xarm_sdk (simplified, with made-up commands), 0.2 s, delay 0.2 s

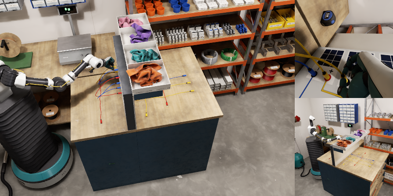R 687 -498 176, 46 -55 -70, 77 64 0, 2, tips 18 35 106, 20 58 108, 7 45 63, -10 43 56, -22 42 50. Base. Camera -598 -1727 1691, 55 39 -73, 55 -83 -3
arm.set_servo_cartesian([687.0, -497.8, 175.8, -179.6, 45.5, 130.3])
arm.set_gripper_position(16)
arm.move_thumb(17.6, 34.6, 106.2)
arm.move_index(20.3, 57.6, 107.7)
arm.move_middle(6.7, 45.1, 62.8)
arm.move_ring(-10.3, 43.5, 55.7)
arm.move_little(-22.3, 41.6, 50.5)
base.move(0.0, 0.0, 0.0)

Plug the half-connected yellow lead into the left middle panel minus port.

arm.set_servo_cartesian([687.4, -499.4, 176.8, -179.6, 44.9, 130.3])
arm.set_gripper_position(0)
arm.move_thumb(22.0, 57.5, 90.3)
arm.move_index(23.2, 36.6, 91.6)
arm.move_middle(6.7, 45.1, 62.9)
arm.move_ring(-10.4, 43.6, 55.6)
arm.move_little(-21.9, 41.5, 50.5)
base.move(0.0, -0.2, 0.0)
